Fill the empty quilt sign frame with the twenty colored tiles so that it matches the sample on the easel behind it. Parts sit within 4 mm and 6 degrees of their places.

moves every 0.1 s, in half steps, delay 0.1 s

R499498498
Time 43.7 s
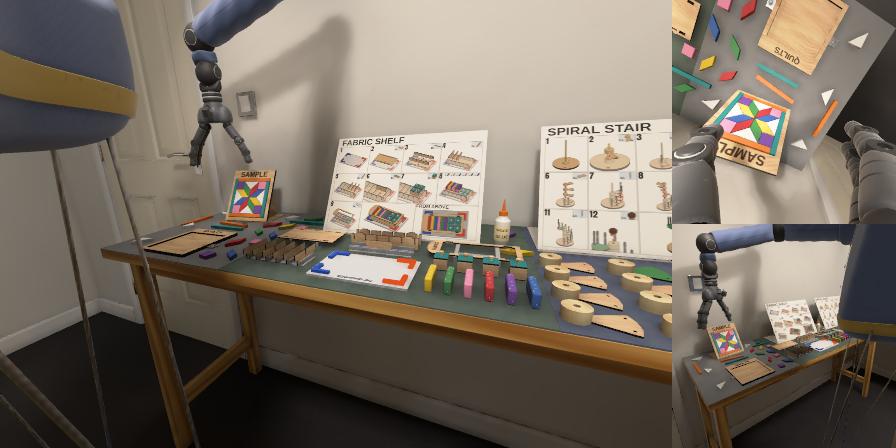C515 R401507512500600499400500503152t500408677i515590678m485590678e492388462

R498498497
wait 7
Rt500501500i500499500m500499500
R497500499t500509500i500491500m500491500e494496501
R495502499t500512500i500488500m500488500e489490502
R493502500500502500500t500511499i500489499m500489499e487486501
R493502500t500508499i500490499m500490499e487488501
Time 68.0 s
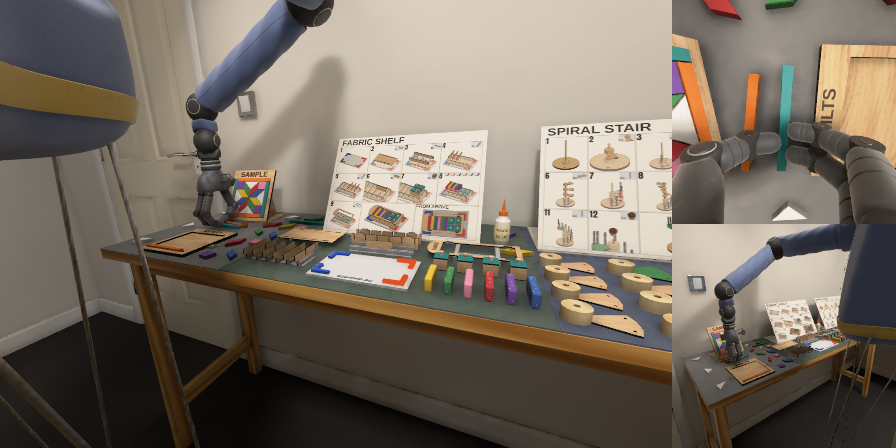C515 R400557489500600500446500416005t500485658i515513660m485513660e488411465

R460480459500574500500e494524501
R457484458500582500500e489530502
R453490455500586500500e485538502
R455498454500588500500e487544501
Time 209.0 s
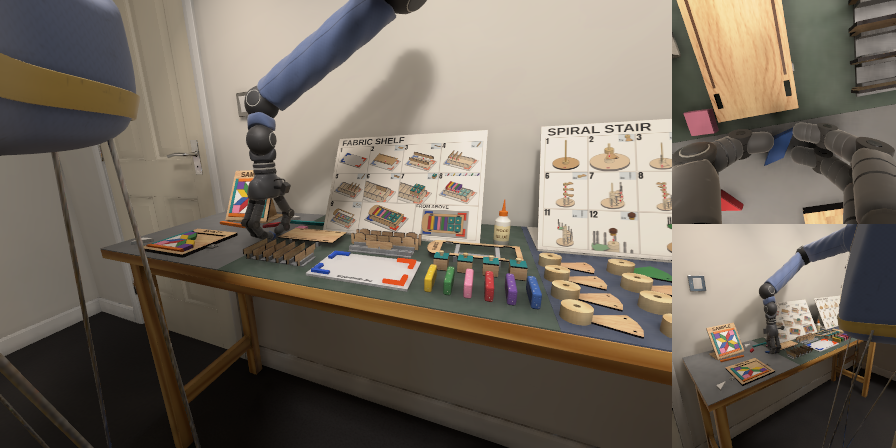C515 R450561458500600500436500423016t500478659i515517660m485517660e539416439

Rt500504500i500495500m500495500
Rt500504500i500495500m500495500
Rt500501498i500499499m500499499
Rt500503497i500498498m500498498
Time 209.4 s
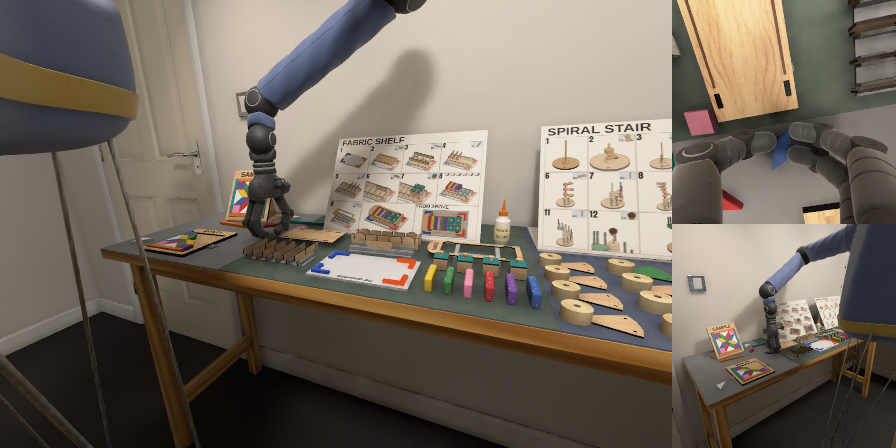C515 R450561458500600500436500423013t500479660i515515661m485515661e539416439

Rt500505496i500497497m500497497
Rm500496498
Rt500506497i500496498m500495498
hold
R497494499
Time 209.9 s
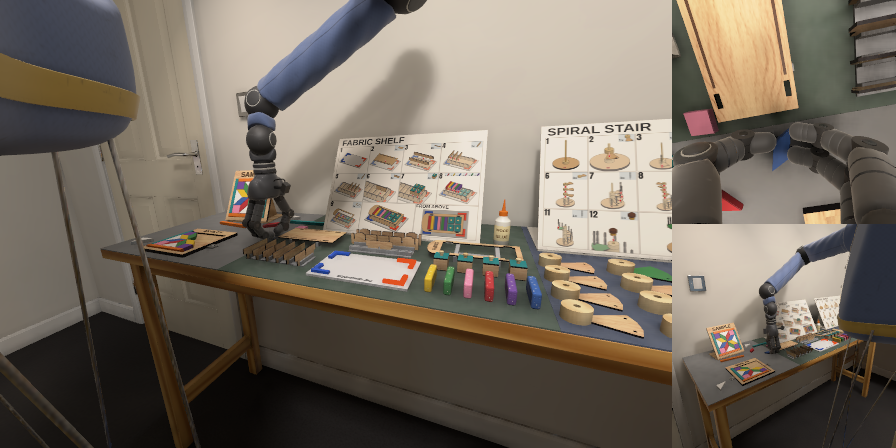C515 R450561458500600500436500423013t500479659i515515660m485515660e539416439

R495488499500498500500
R490478499500494500500
R470468496500482500500
R439462494499464498500
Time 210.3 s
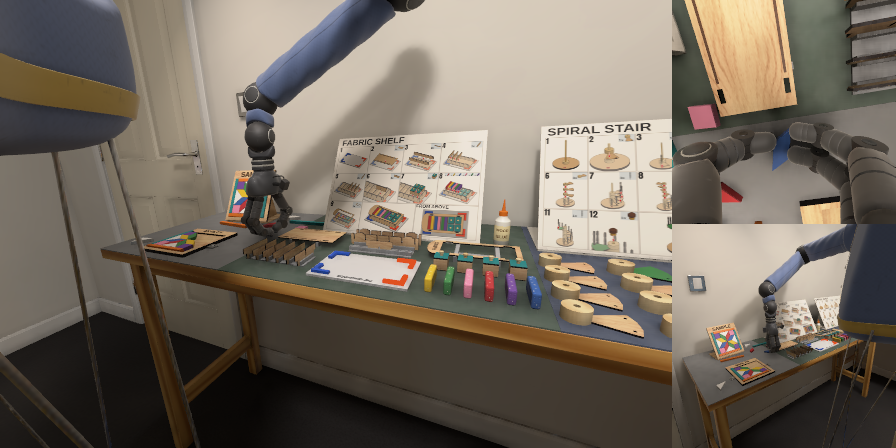C515 R446556457500600500444500417013t500479659i515515660m485515660e538414440

R408466493499444498500e421474555
R383474494500428500500e396480567
R371488494500420500500e384490567
R369502490499418498500
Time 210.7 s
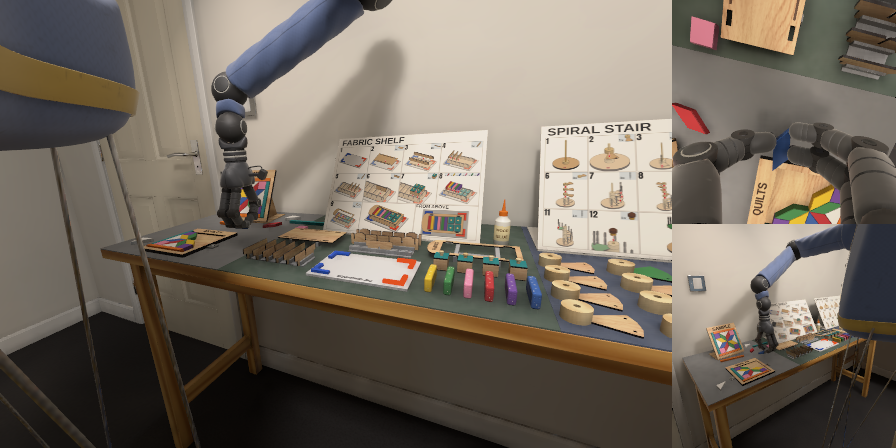C515 R421553456500600499494499400013t500479659i515515660m485515660e517410454

R382508492500426500500
R405516493501442502500
R437518495501460502500e439510522
R468510498501480502500
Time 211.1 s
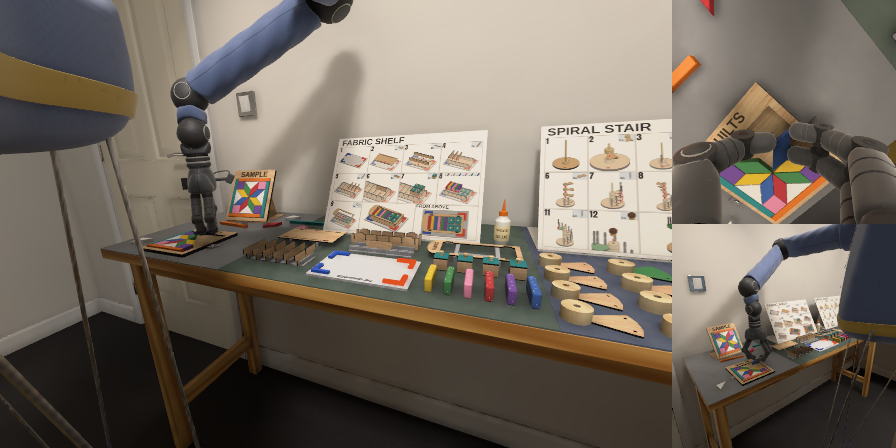C515 R405556455501600499530499405013t500479659i515515660m485515660e496412462

R489504497
R499500498500500500500
R499498498500500500500
hold
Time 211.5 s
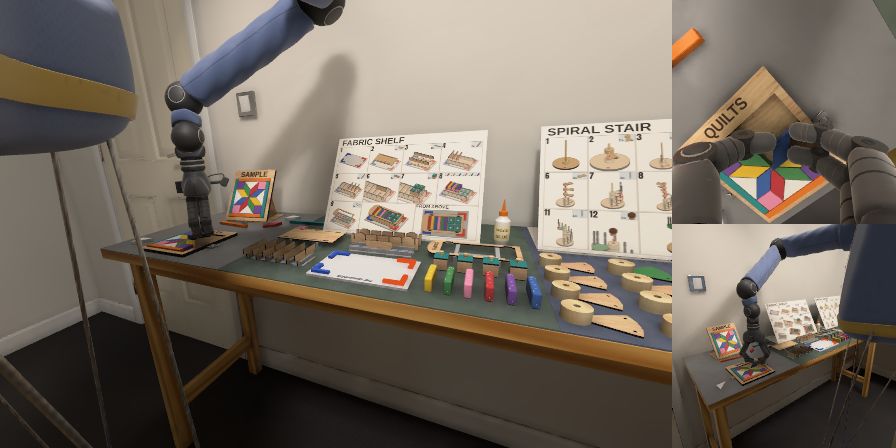C515 R403556455500600500533500406013t500479659i515515660m485515660e494412463

hold
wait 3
R501500497
hold
hold
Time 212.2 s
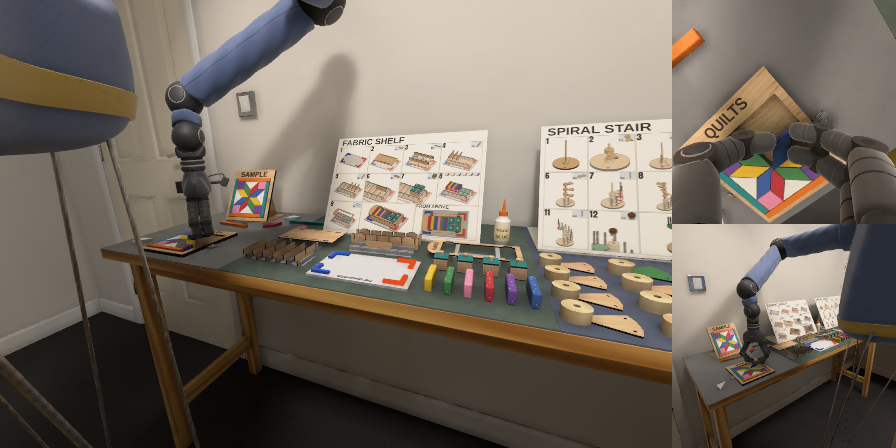C515 R403557455500600500533500406013t500479659i515515660m485515660e494412463

hold
R498500501
R497504502500498500500
R498510501
R498514501
R497512499
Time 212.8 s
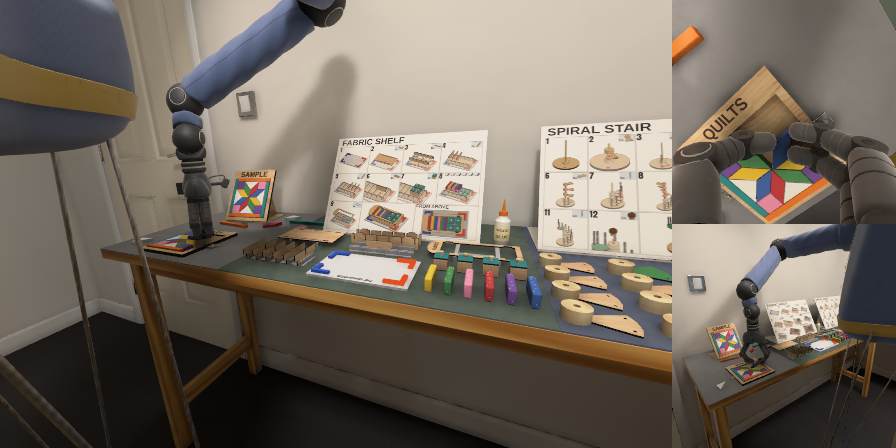C515 R403559456500600499534499406013t500479659i515515660m485515660e494414463

R494506497
hold
hold
R498500497
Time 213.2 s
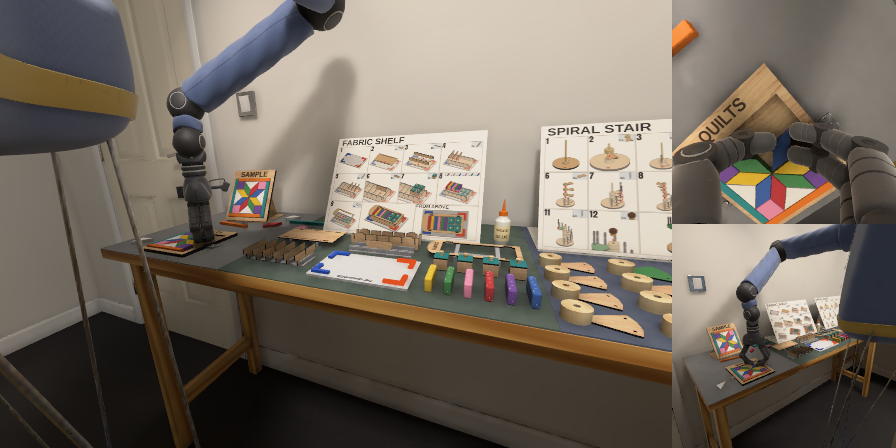C515 R403560456500600499534500406013t500479659i515515660m485515660e494415463

hold
hold
R498498497t500504498i500497499m500496498
R498496497t500501500i500499500m500499500
R499494498t500499500i500501500m500501500
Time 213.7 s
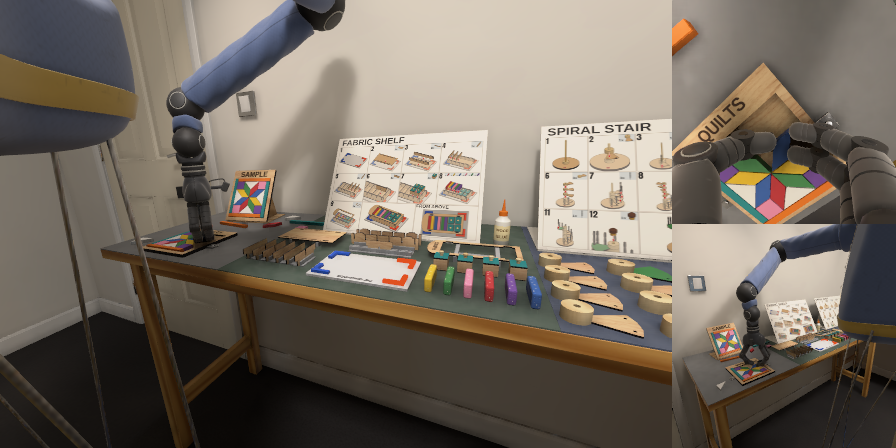C515 R403560455500600499534500406013t500479659i515515660m485515660e494415463

R500492500t500498500i500503500m500502500
R508486507502506499500t500496500i500504500m500504500
R524480518502514499500t500490500i500512500m500512500
R552480537500528500500t500489501i500514500m500515500
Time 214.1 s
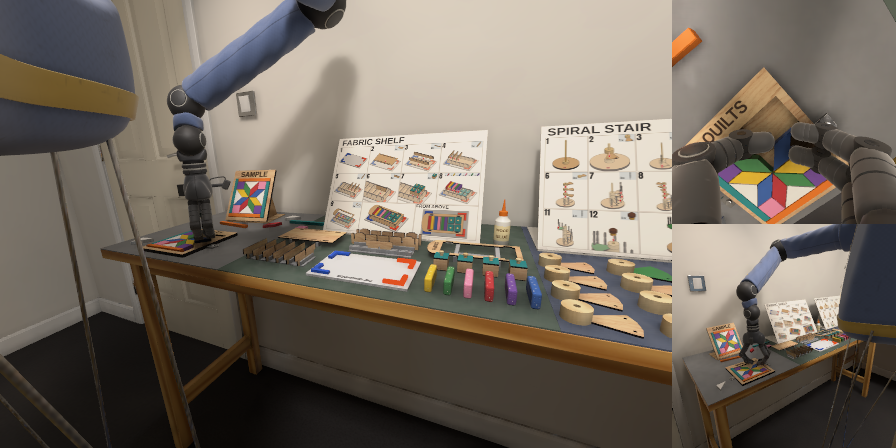C515 R405558457500600500529500404023t500474659i515520660m485520660e496413462

R575486554500540500500e576490472
R590492563500548500500m500506500e585490467
R594494570500552500500t500499500
R593498573500552500500t500501499
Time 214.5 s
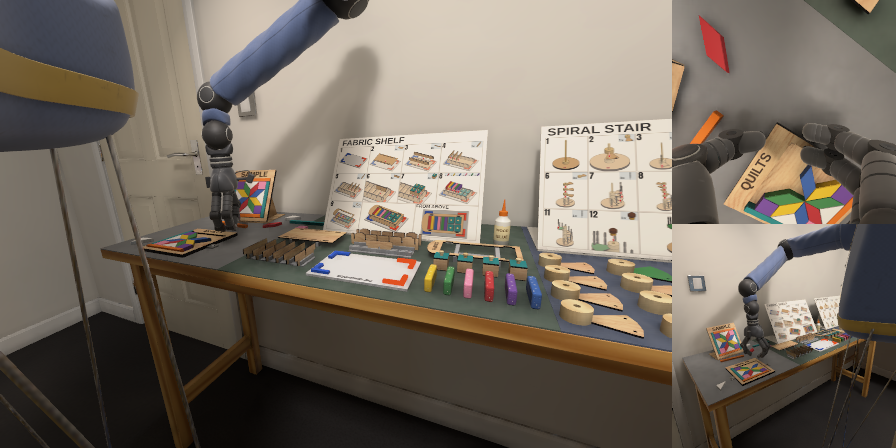C515 R423556471500600500496500400042t500466660i515531660m485531660e513411455

R588500576500548500500
R570506573502540499500
R551510568502532499500e519508489
R529516546501518497500
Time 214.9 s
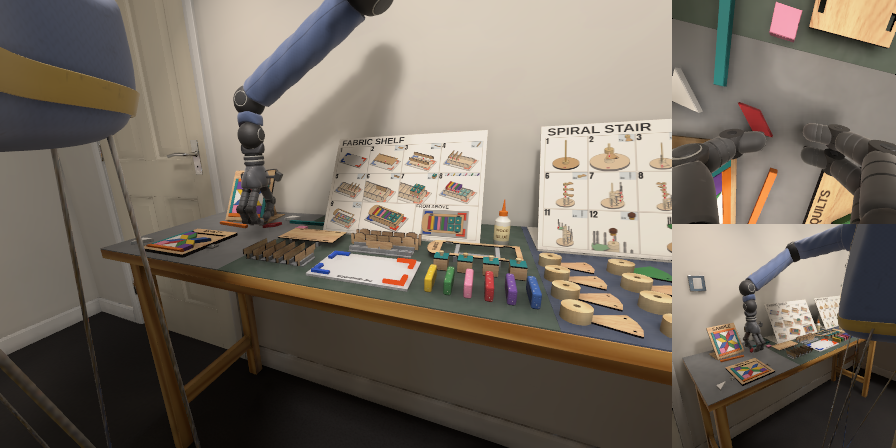C515 R439558486499600499466499406041t500467659i515531660m485532660e523413450

R512518525502508499500
R501516506
R497506499
hold
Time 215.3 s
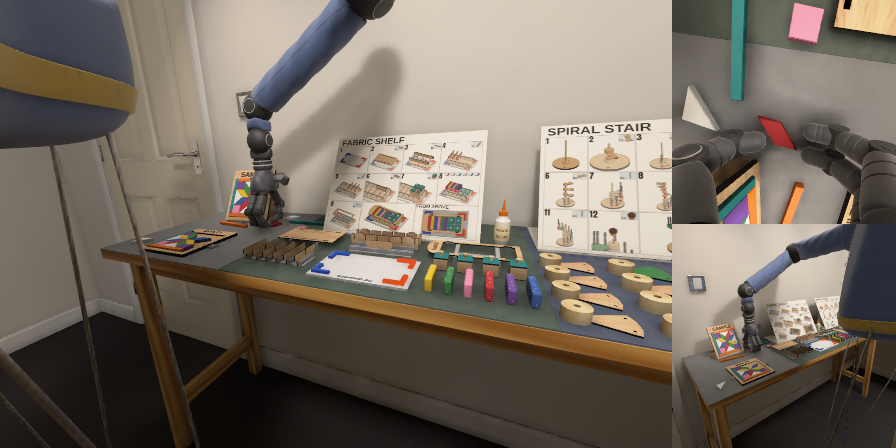C515 R441561490500600499463499407041t500467659i515531660m485532660e523415450

hold
hold
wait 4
Rt500506500i500495500m500495500
hold
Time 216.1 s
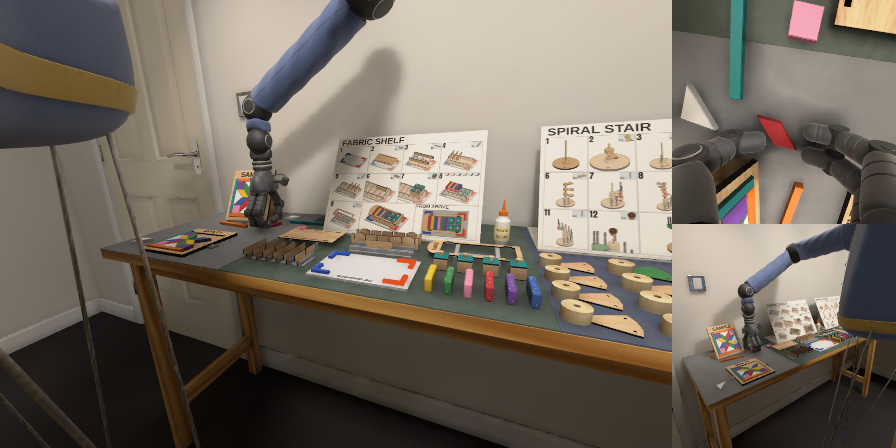C515 R441561490500600500463500407039t500469659i515530660m485531660e523415450

Ri500495500m500495500
Rt500503500i500495500m500495500
Ri500495500m500495500
Rt500502500i500495500m500495500
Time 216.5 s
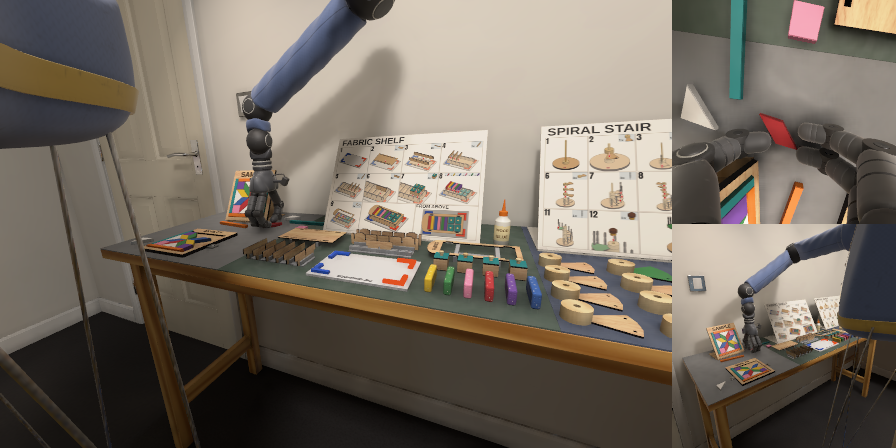C515 R441561490500600500463500407027t500474659i515524660m485524660e523415450

Rt500503500i500495500m500495500
Rt500504499i500495500m500495500
Rt500504499i500495500m500495500
Rt500504500i500495500m500495500
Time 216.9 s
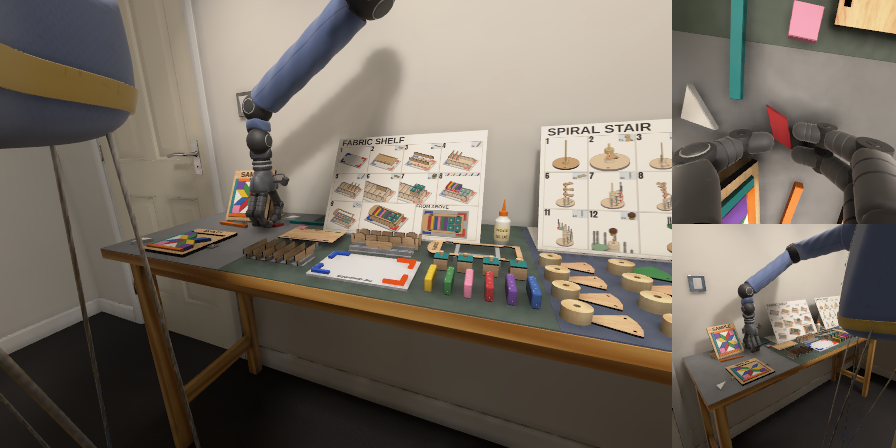C515 R441561490500600500463500407017t500478659i515518660m485518660e523415450

Rt500504500i500495500m500495500
Rt500504500i500495500m500495500
Rt500501499i500499499m500499499
Rt500503497i500498498m500498498
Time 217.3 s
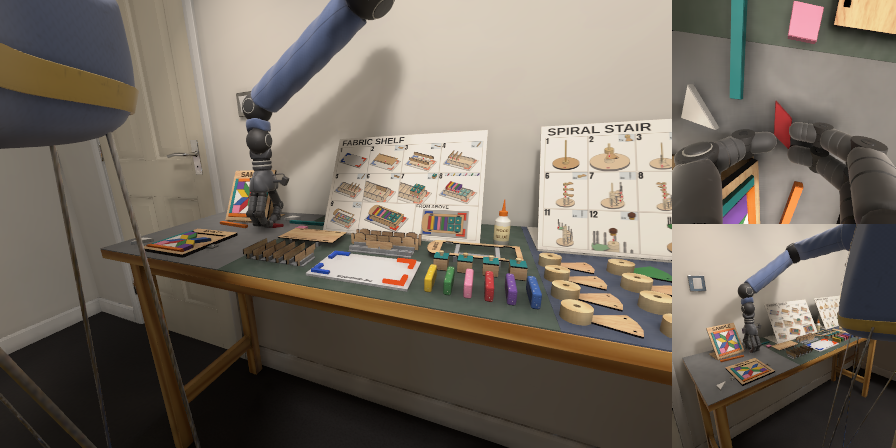C515 R441561489500600500463500407013t500479660i515515661m485515661e523414450

Rt500504496i500497497m500497497
Rt500505497
Rt500506497i500495498m500496498
hold
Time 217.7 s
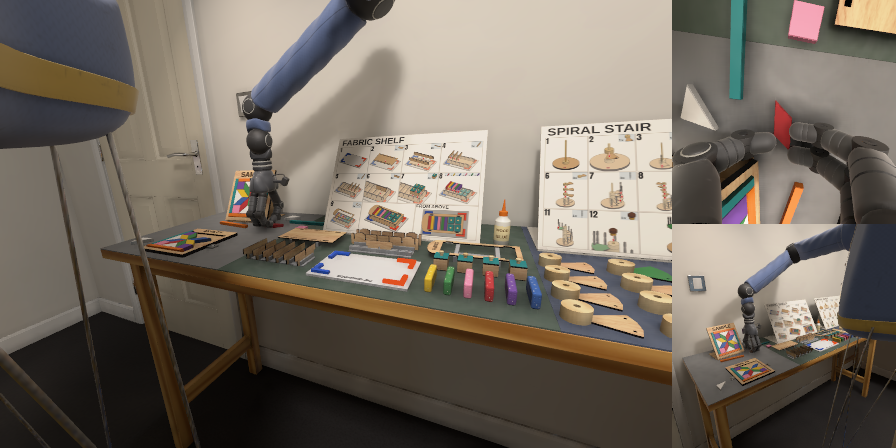C515 R441561490500600500463500407013t500479659i515515660m485515660e523415450

hold
R497494499
R497492499
R497486495
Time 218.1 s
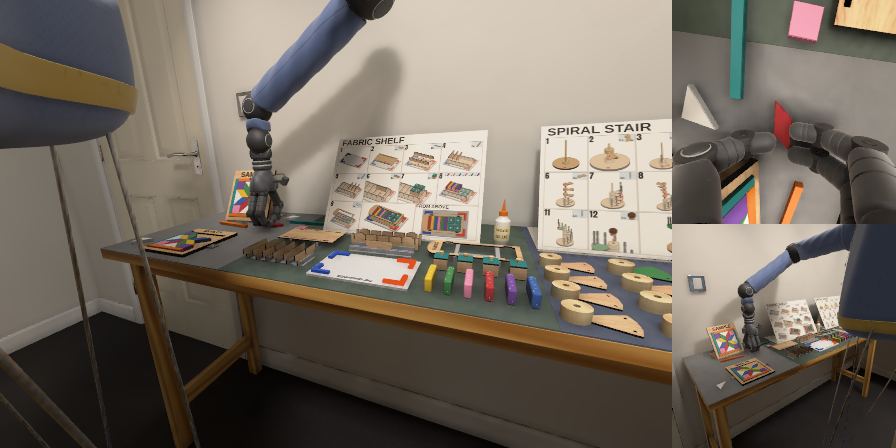C515 R441560490500600500463500407013t500479659i515515660m485515660e522414450

R492480486500496500500
R474478467500488500500
R451482448500478500500
R425486435500468500500
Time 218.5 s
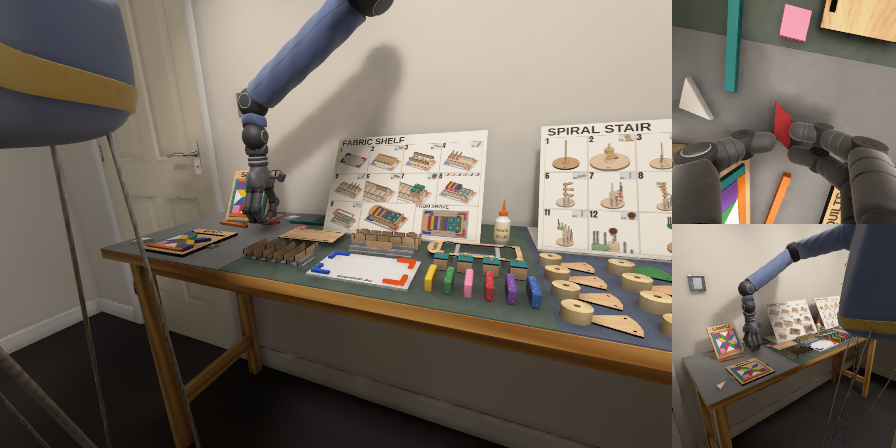C515 R434557482499600500474500403013t500479659i515515660m485515660e521412451

R407490431500458500500e437494532
R395494434499454498500
R390494439499452498500
R390496439499452498500
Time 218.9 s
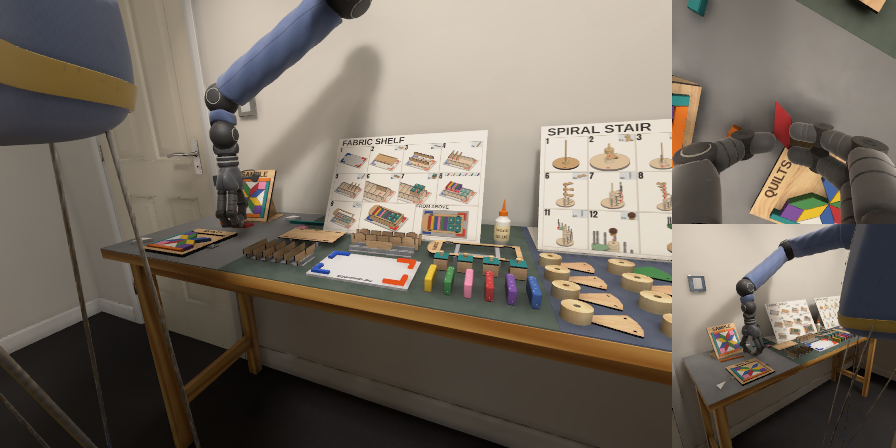C515 R412556468500600500508500400013t500479659i515515660m485515660e505412459

R397494442500454500500e405502532
R413498449498460501500
R434502462498470501500
R462502478500482500500
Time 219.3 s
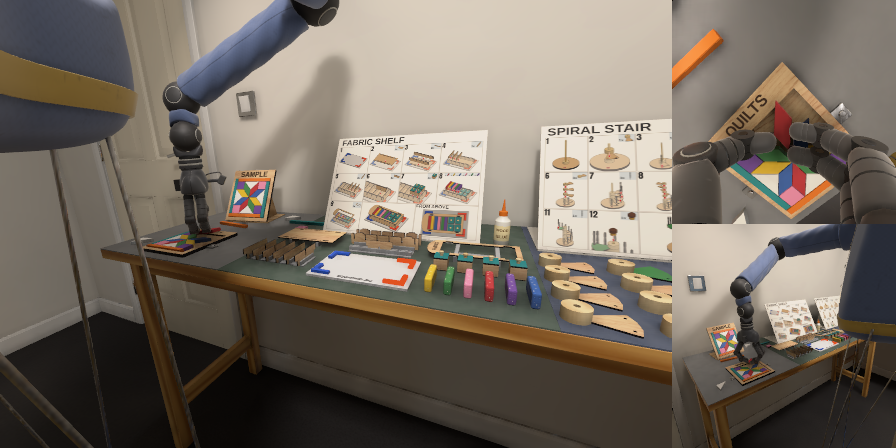C515 R395556459500600500533500406013t500479659i515515660m485515660e488412464

R482504489
hold
hold
hold
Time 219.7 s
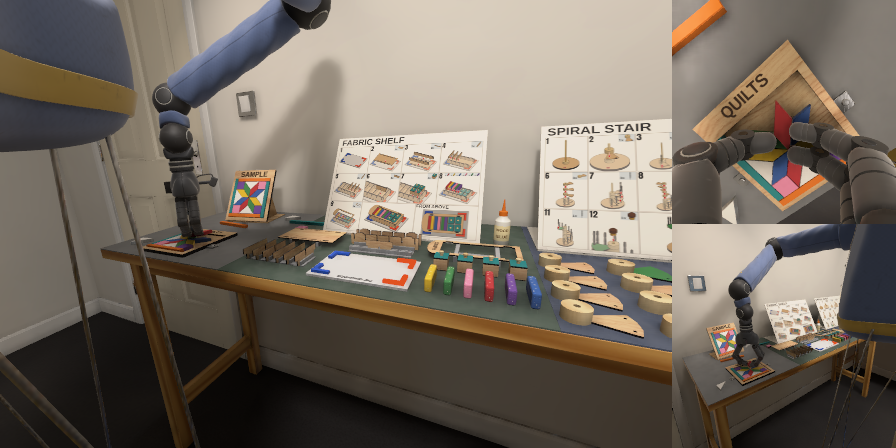C515 R394557459500600500535500406013t500479659i515515660m485515660e485413465

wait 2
R497502499
R496506498500502500500
R496506498
R495506496
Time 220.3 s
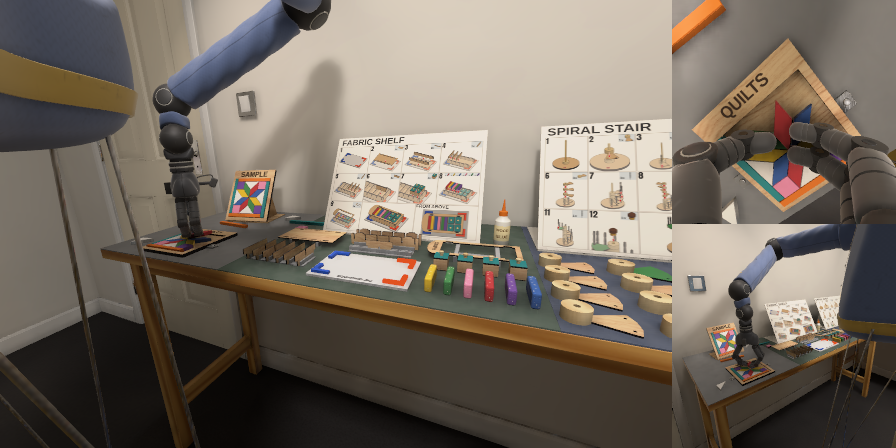C515 R394558459500600500534500406013t500479659i515515660m485515660e485414465

hold
R494502494
hold
R498500497
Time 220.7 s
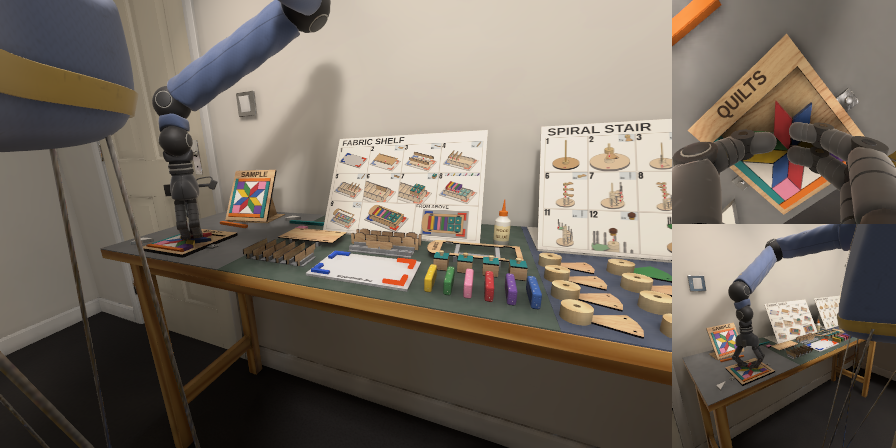C515 R393559458500600500534500406013t500479659i515515660m485515660e484415465

hold
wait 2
Rt500503499i500497499m500498500
R497496499t500501500i500499500m500499500
R497494499t500498500i500502500m500502500
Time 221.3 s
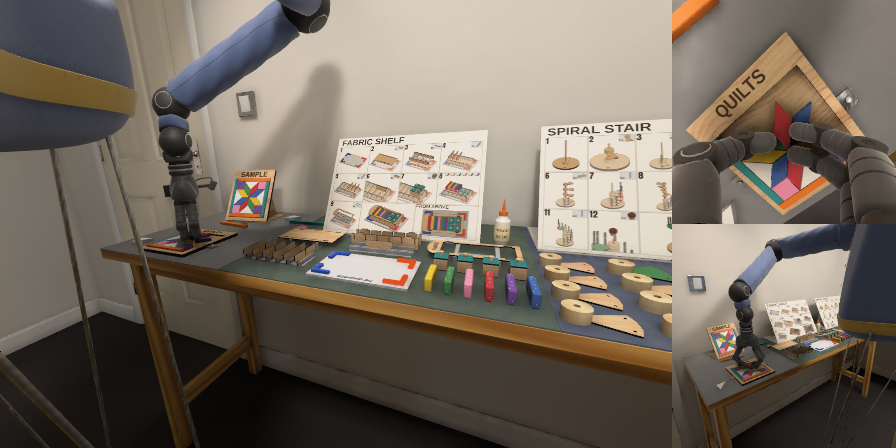C515 R393559458500600500534500406013t500479659i515515660m485515660e484415465

R499490498500502500500t500497500i500503500m500503500
R508484502500512500500t500495500i500507500m500507500
R522478510500528500500i500507500m500507500
R545478522500554500500e558494485
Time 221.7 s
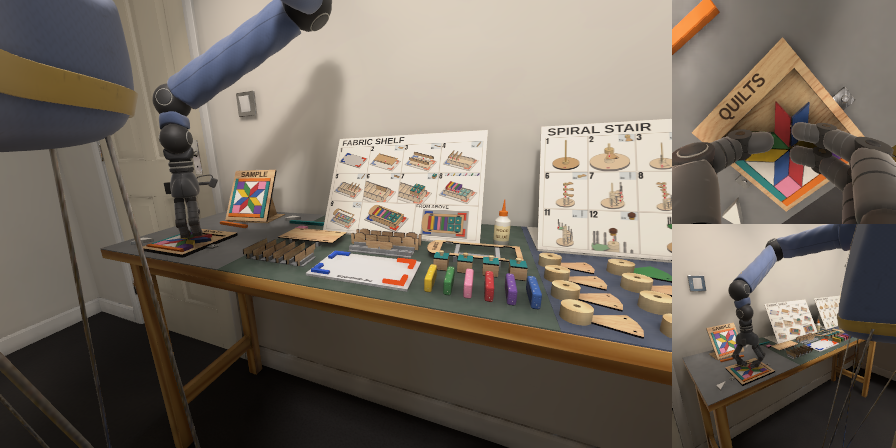C515 R397555460500600500520500402025t500475659i515522660m485522660e488414464

R565480532501576502500i500503500e576498476
R576484539501588502500e591504470
R581488541499594503500t500501500e599512463
R582488542499596503500
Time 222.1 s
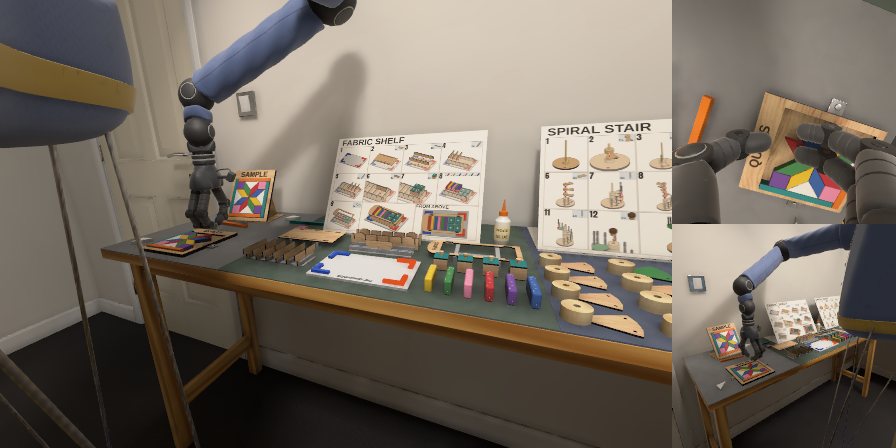C515 R413553468498600500455499410026t500475659i515524660m485523660e506414458

R583488544498596501500
R583490544498596501500e584512458
R585492543500598500500e577512458
R586496540500596500500e573518455
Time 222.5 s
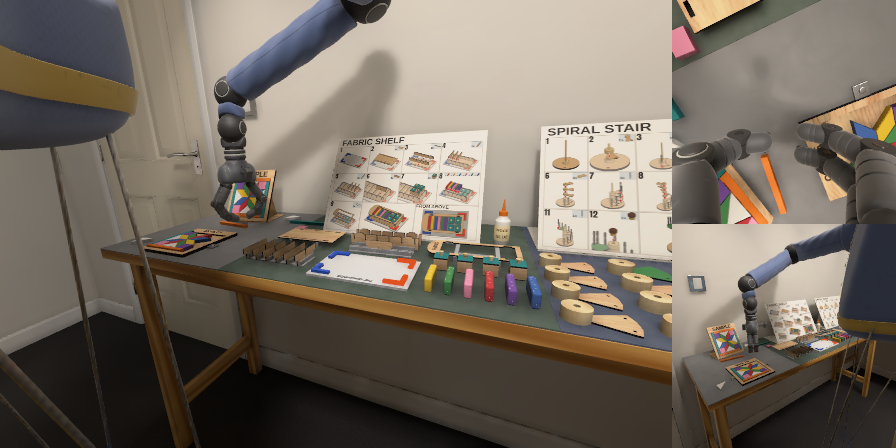C515 R429551477497600500412498453026t500475659i515524660m485523660e524417449

R587496542499596503500e572514453
R587502542499596503500e564516456
R587502546498598501500e557520458
R579504552498596501500e543520466
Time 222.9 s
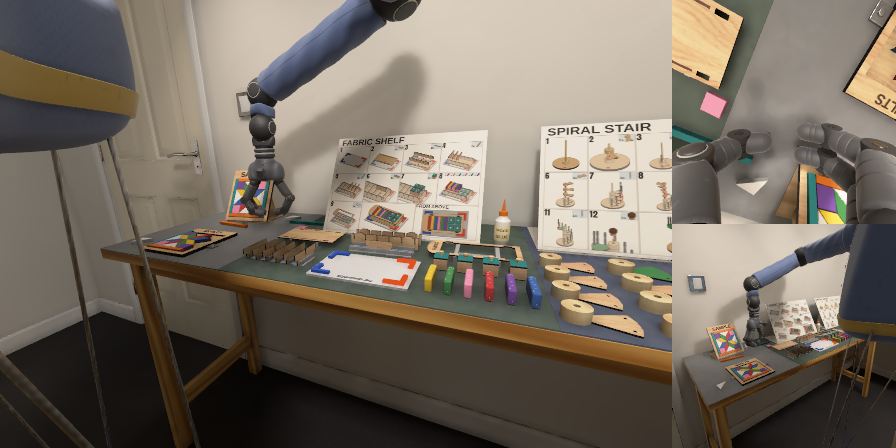C515 R448551487496600501403496523026t500475659i515524660m485523660e538419440

R571512554498596501500e531526473
R550512566497596499500e505528493
R528512576498592497500e479530512
R499518577498580497500e454532532
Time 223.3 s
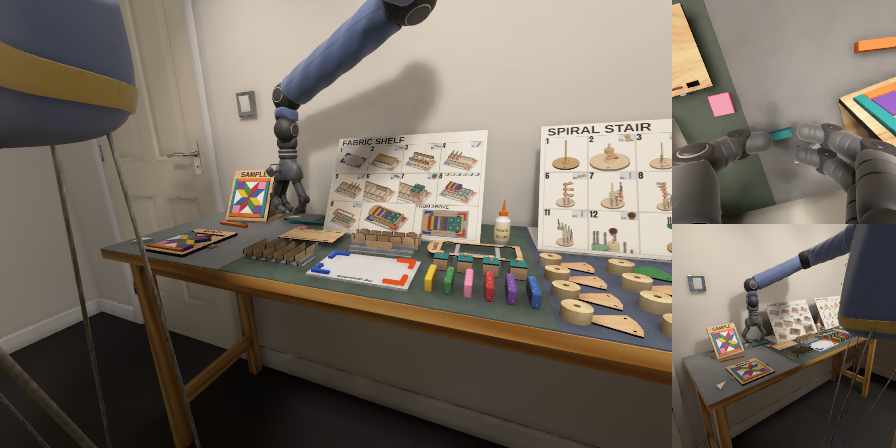C515 R460556503497600500447499585026t500475659i515524660m485523660e539425438

R482520573500566496500
R480520549500542496500
R485520522502520496500
R494512506
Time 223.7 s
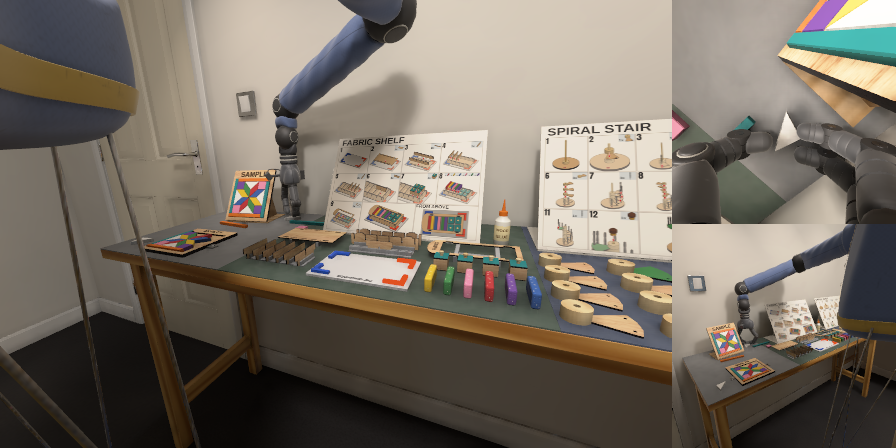C515 R457560512499600499472500596026t500475659i515524660m485523660e531430444

R496506498
R497502499
hold
R497498499500500500500
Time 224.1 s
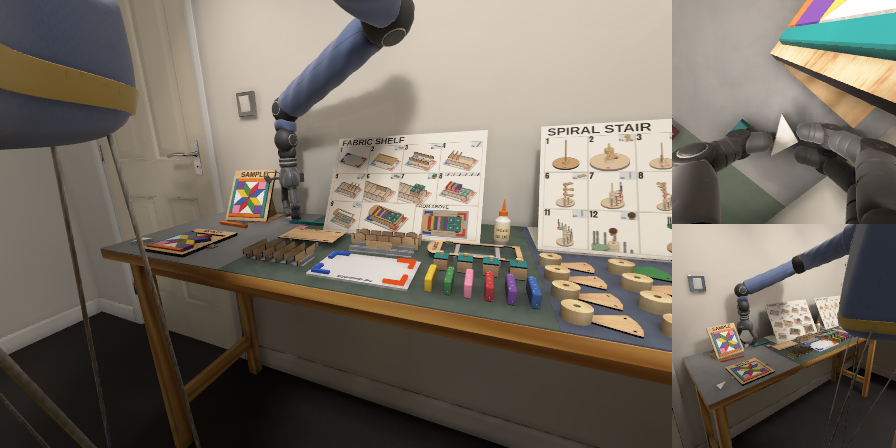C515 R457561512500600500472500596026t500475659i515524660m485523660e530431444

hold
R498496497
hold
hold
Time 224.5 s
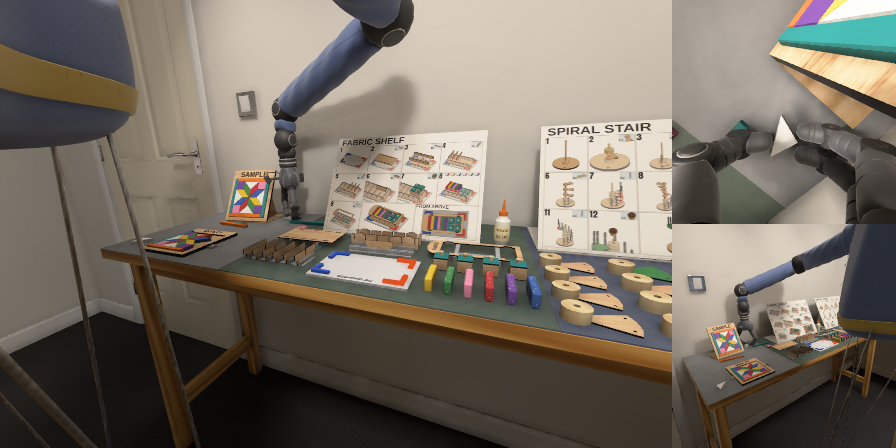C515 R457561512500600500472500596026t500475659i515524660m485523660e530431444

hold
R496496498t500505500i500495500m500495500
R495496496500498500500
Rt500504500i500495500m500495500
R498498497t500503500i500495500m500495500
Rt500503500i500495500m500495500
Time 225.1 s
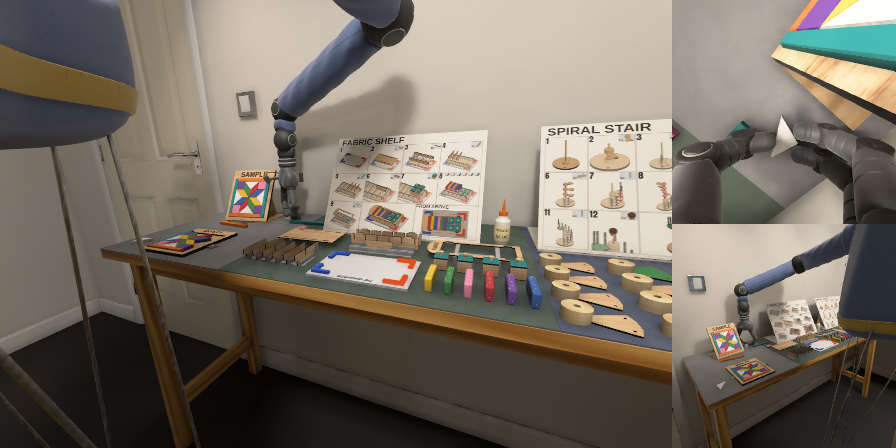C515 R457561511499600500471500596016t500480659i515519660m485518660e530431444

Rt500503500i500495500m500495500
Rt500500499i500499499m500499499
Rt500502497i500498498m500498498
Rt500504496i500497497m500497497
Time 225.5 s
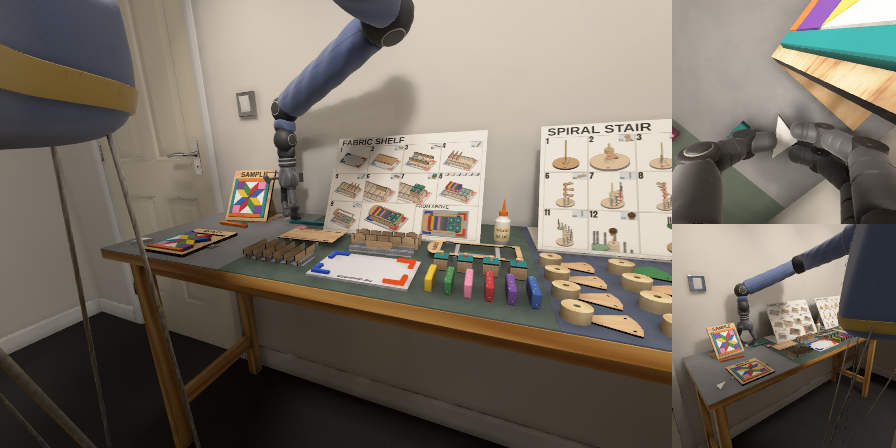C515 R457561511499600500471500596014t500480659i515516660m485516660e530431444

R499494498
R498490497t500505497i500496498m500496498
R499484494t500505498
R500480484500498500500
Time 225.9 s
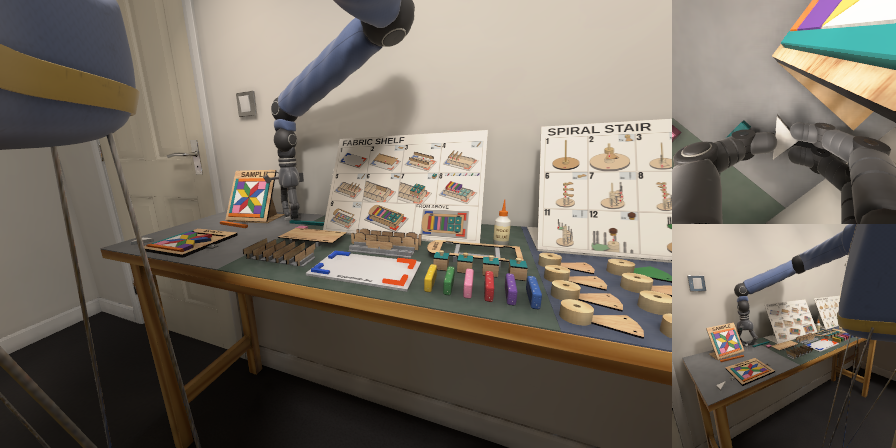C515 R457560511499600500471500596013t500480658i515516660m485516660e531430444

R503480457501492502500
R501482426502486503500e546490468
R488486400502478503500e547492466
R464488391502470503500e533500474
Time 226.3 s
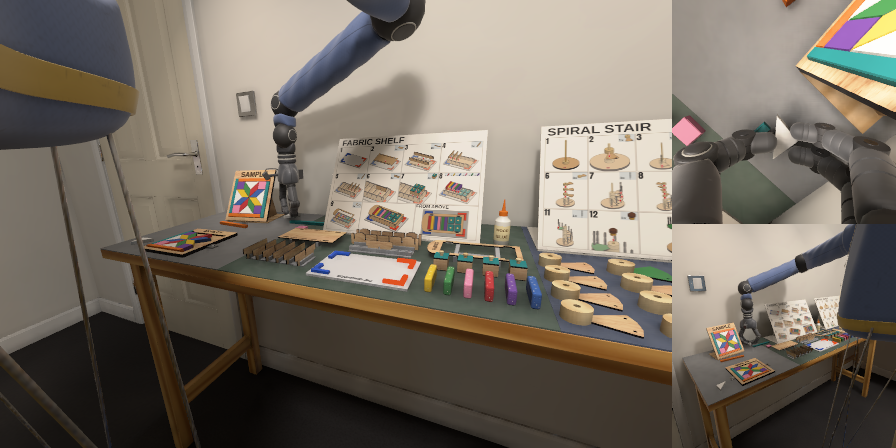C515 R456557497498600502461497592013t500480659i515516660m485516660e539428438

R434492398501464502500e504506495
R412494408499460498500e473506521
R396496417498458497500e446510538
R391498420498456497500e436512544
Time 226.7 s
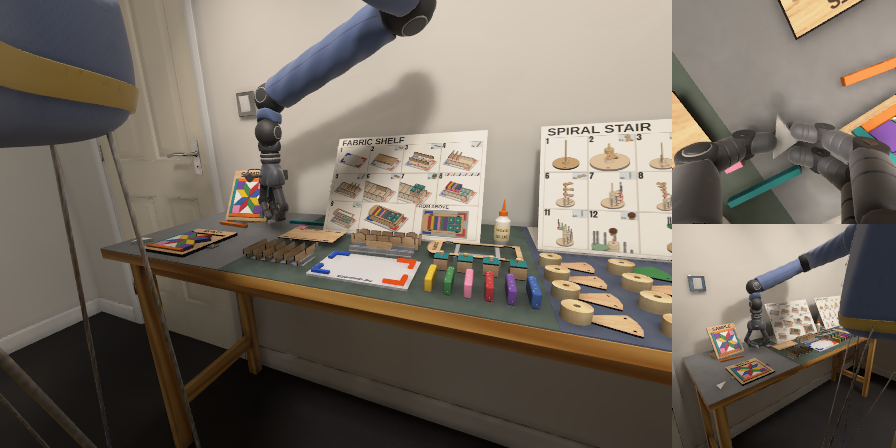C515 R442556479497600502440497580013t500480659i515516660m485516660e535429441

R389496421499456498500e429510546
R391496420499456498500e423508547
R394496421498458497500
R394498425498460497500
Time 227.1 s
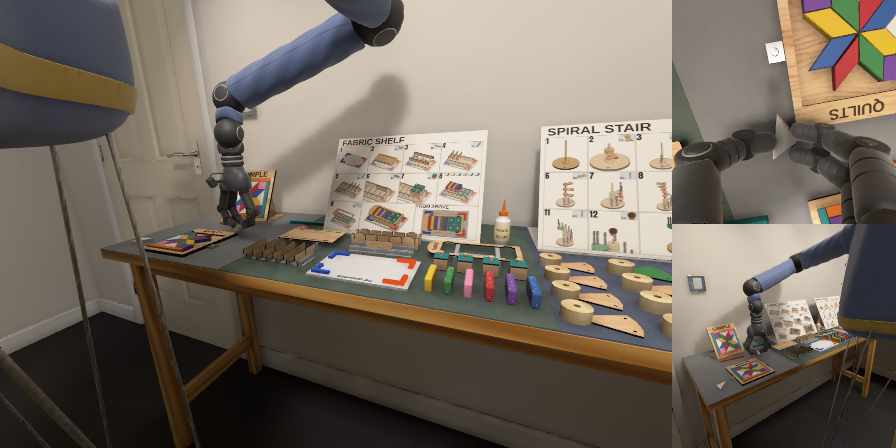C515 R420555463498600501418498557013t500480659i515516660m485516660e518430451

R408500438497466499500e416502539
R432504451497474499500e422476536
R461504469499484498500e454474524
R483502487500492500500e482490508
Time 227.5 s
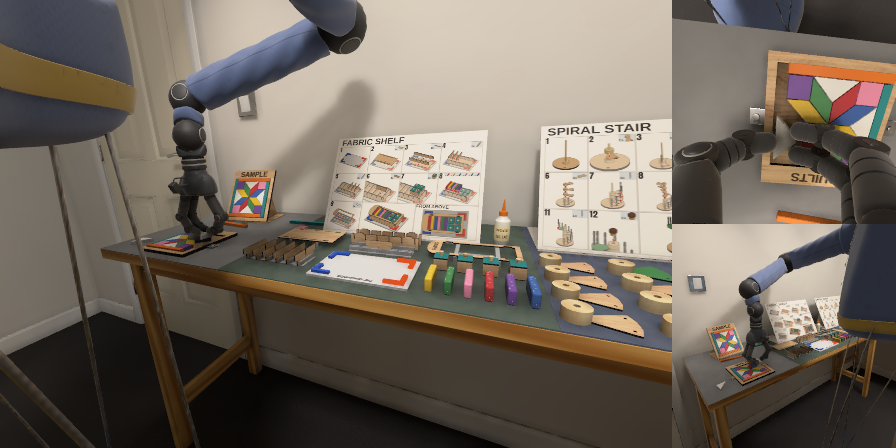C515 R402556450500600500407500536013t500480659i515516660m485516660e501428459

hold
hold
hold
hold
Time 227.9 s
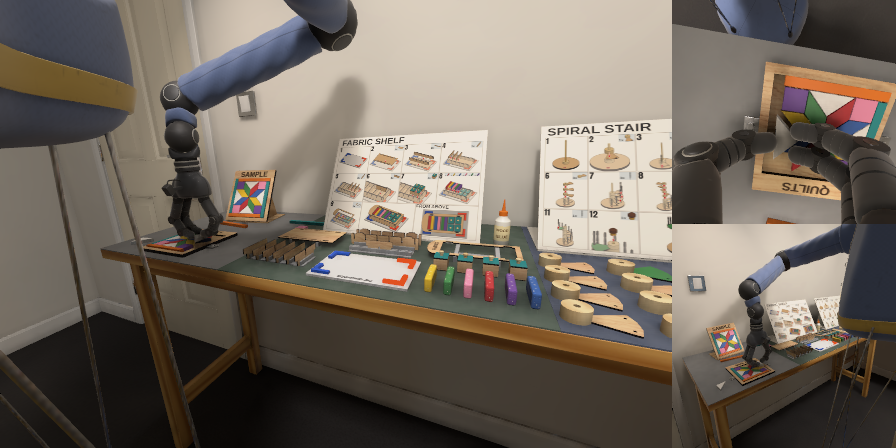C515 R402557450500600500406500535013t500480659i515516660m485516660e500428459

hold
R498502497500508500500
R499504494500514500500
R497508495500512500500
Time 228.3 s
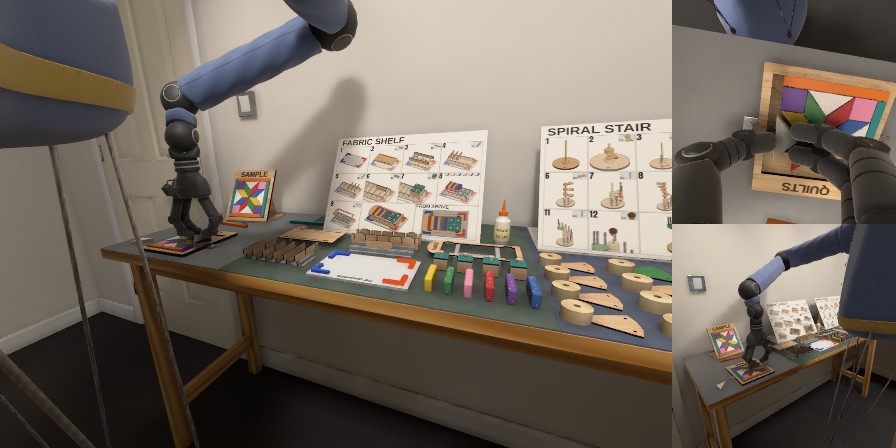C515 R402557450500600500408500540013t500480659i515516660m485516660e501429459

R496508498
R495506499500502500500
hold
R495500499
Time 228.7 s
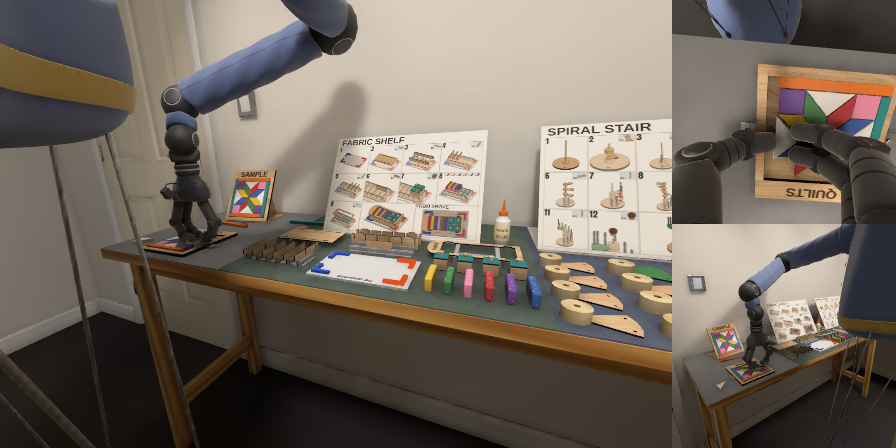C515 R401559450499600500409500542013t500480659i515516660m485516660e500430459

hold
hold
R499498498
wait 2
Rt500503499i500498499m500498499
R499496498t500501500i500499500m500499500
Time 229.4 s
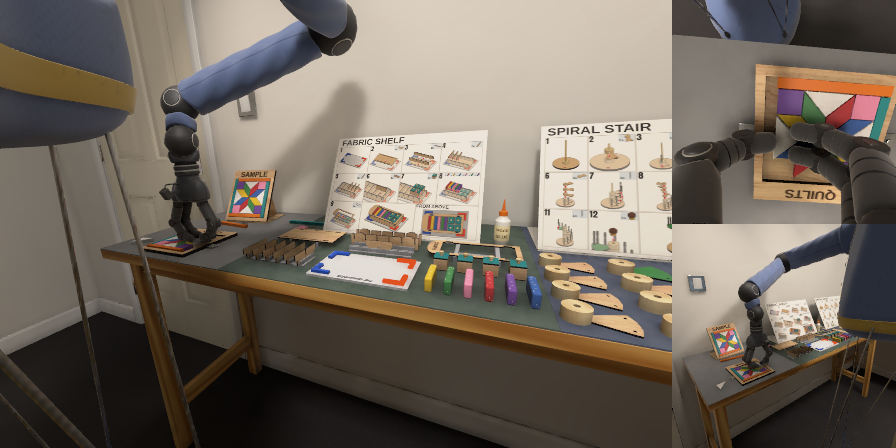C515 R401559450499600500409500542013t500480659i515516660m485516660e500430459

R499494498t500498500i500502500m500502500
R495490499t500497500i500503500m500503500
R485480502500504500500t500495500i500506500m500506500
R467470507500508500500t500496500i500506500m500506500
